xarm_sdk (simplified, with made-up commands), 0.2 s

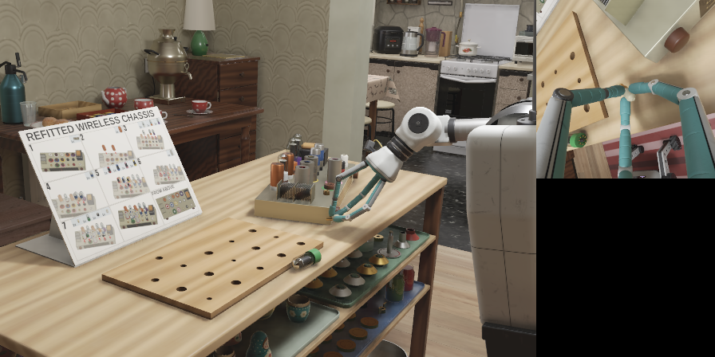R 520 -422 50, 55 32 -77, -67 -39 -63, 8, tips 0 -8 198, 11 5 198, -10 5 198. Base. Camera -106 875 548, 51 -81 -28, -84 -54 3
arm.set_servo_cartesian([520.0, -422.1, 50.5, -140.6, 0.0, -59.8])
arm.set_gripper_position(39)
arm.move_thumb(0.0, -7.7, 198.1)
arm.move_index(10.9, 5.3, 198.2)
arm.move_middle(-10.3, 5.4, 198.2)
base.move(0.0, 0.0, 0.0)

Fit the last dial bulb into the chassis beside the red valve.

arm.set_servo_cartesian([522.8, -424.7, 57.4, -141.1, -1.4, -58.8])
arm.set_gripper_position(0)
arm.move_thumb(0.0, -3.6, 197.1)
arm.move_index(-5.1, 1.2, 192.2)
arm.move_middle(6.5, 0.8, 192.2)
